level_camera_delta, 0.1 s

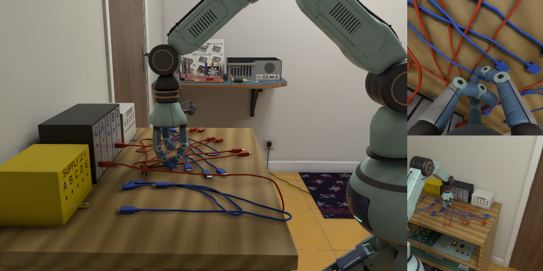R -88 321 951, 2 100 -2, 33 -2 -94, 14, tips 0 28 100, 7 3 147, -8 3 147. Base. Camera 1160, 0 26 96, 100 1 0

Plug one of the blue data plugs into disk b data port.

R493500500500500500486t500500500i490498495m509499496 B500500500
